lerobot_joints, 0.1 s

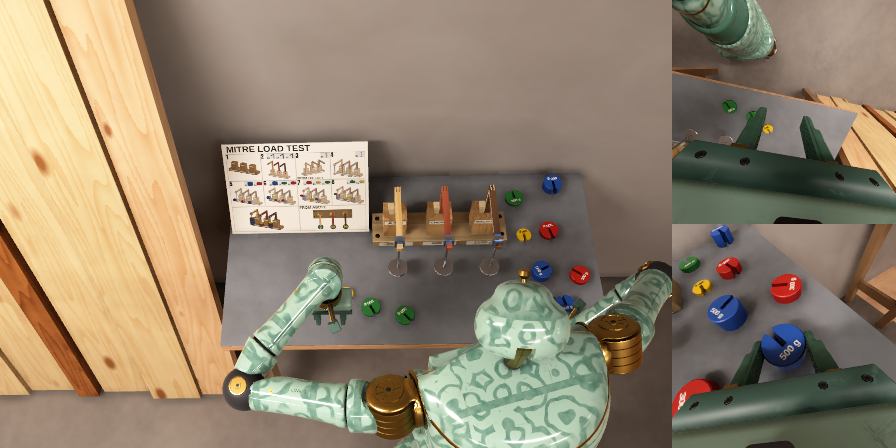R joints 55 51 -128 115 29 -116 6, 304 -362 22, 62 -49 -61, -61 -79 1, 55. L joints 71 69 -60 129 140 -131 91, 332 302 310, -7 0 -100, 27 96 -2, 48. Torso joints 418. Base. Camera -320 385 1961, 48 -9 -87, -26 -96 -5
{"right_j1.pos": 54.5, "right_j2.pos": 50.9, "right_j3.pos": -128.3, "right_j4.pos": 114.7, "right_j5.pos": 29.2, "right_j6.pos": -116.2, "right_j7.pos": 6.0, "right_grip.pos": 50, "left_j1.pos": 70.8, "left_j2.pos": 69.1, "left_j3.pos": -59.8, "left_j4.pos": 129.4, "left_j5.pos": 140.5, "left_j6.pos": -131.2, "left_j7.pos": 90.7, "left_grip.pos": 44, "t1.pos": 418.4, "forward.pos": 0.0, "left.pos": 0.0, "turn_left.pos": 0.0}

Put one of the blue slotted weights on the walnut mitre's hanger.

{"right_j1.pos": 54.3, "right_j2.pos": 51.6, "right_j3.pos": -127.6, "right_j4.pos": 115.7, "right_j5.pos": 29.0, "right_j6.pos": -116.6, "right_j7.pos": 5.5, "right_grip.pos": 41, "left_j1.pos": 70.9, "left_j2.pos": 69.1, "left_j3.pos": -59.9, "left_j4.pos": 129.4, "left_j5.pos": 140.5, "left_j6.pos": -131.2, "left_j7.pos": 90.8, "left_grip.pos": 44, "t1.pos": 418.4, "forward.pos": 0.0, "left.pos": 0.0, "turn_left.pos": 0.0}
